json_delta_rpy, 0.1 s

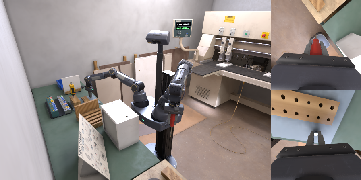R 388 -718 36, 0 0 -100, 26 -96 0, 13. L 262 459 323, 0 0 -100, 71 -71 0, 27. Base. Camera 921 1024 946, -51 -75 -43, -83 56 -1

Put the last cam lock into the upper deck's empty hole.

{"right": {"position": {"x": 0.4, "y": 6.5, "z": 14.1}, "rotation": {"roll": 0.1, "pitch": 0.1, "yaw": 1.5}, "grip": 0.00}, "left": {"grip": 0.00}}
